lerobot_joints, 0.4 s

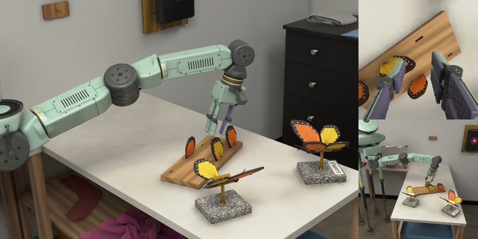R joints -27 108 115 27 61 113 72, 830 174 153, -30 -1 -95, -89 -35 29, 36. Torso joints 618. Camera 534 -1388 852, 11 92 -39, 99 -13 -4
{"j1.pos": -27.0, "j2.pos": 108.0, "j3.pos": 114.6, "j4.pos": 26.6, "j5.pos": 60.6, "j6.pos": 113.4, "j7.pos": 72.3, "grip.pos": 30, "t1.pos": 618.1}

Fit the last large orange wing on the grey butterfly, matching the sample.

{"j1.pos": -28.4, "j2.pos": 108.7, "j3.pos": 115.6, "j4.pos": 27.8, "j5.pos": 66.3, "j6.pos": 106.0, "j7.pos": 90.6, "grip.pos": 30, "t1.pos": 618.1}
